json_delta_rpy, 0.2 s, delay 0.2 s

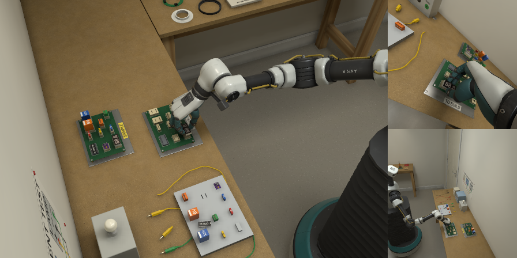R 524 -543 47, 0 0 -100, 98 -20 0, 15, tips 15 31 124, 24 61 125, 7 61 125, -10 43 56, -22 42 51. Base. Camera 953 172 1140, -33 -51 -80, -84 55 -1

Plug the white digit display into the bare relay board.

{"arm": {"position": {"x": 1.9, "y": 0.3, "z": -1.1}, "rotation": {"roll": -0.6, "pitch": -0.1, "yaw": -0.5}, "grip": 0.00}}
